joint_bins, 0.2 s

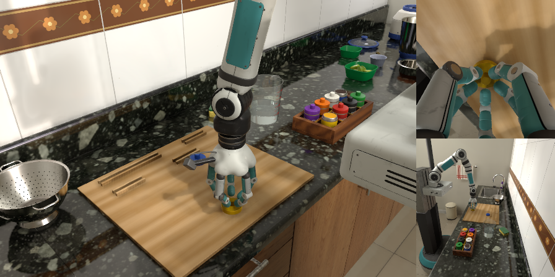R joints -21 45 122 0 13 101, 440 145 895, 0 0 -100, 17 -98 0, 26, tips 0 -21 147, 20 -6 146, 12 17 147, -13 17 147, -20 -7 146. Torso joints 842. Base. Camera -30 664 1463, 63 -60 -50, -70 -71 -3

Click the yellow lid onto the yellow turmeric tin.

128 130 127 128 126 128 42 128 128 128 128 128 128 128 128 128 128 128 128 128 128 128 128 128 128 128
